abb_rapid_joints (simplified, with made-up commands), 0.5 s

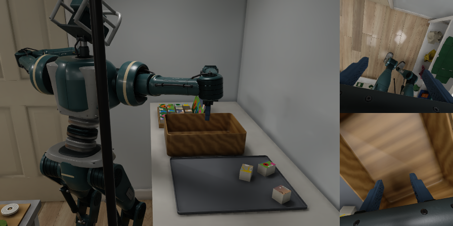R joints 66 105 -67 120 -85 87 -83, 290 -470 151, 0 -1 -100, 99 16 0, 54. L joints 101 65 -91 121 -81 95 -99, 379 263 191, 0 0 -100, 42 -91 0, 110. Torso joints 404. Base. Camera -935 -716 630, 88 31 -35, 34 -94 1
T_ROB_R: MoveAbsJ [66.3,105.1,-66.6,120.0,-85.0,87.1,-83.1], v10, fine, tool0;
T_ROB_R: g_MoveTo 53.7;
T_ROB_L: MoveAbsJ [101.2,64.8,-91.0,120.6,-80.8,95.3,-98.8], v10, fine, tool0;
T_ROB_L: g_MoveTo 110.0;
Set_torso [403.7];
Set_base [0.0,0.0,0.0];

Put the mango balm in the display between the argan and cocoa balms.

T_ROB_R: MoveAbsJ [66.5,123.6,-74.8,114.6,-80.4,80.6,-70.9], v300, fine, tool0;
T_ROB_L: MoveAbsJ [101.2,64.7,-91.1,120.6,-80.9,95.3,-98.8], v10, fine, tool0;
Set_base [0.1,0.1,0.0];
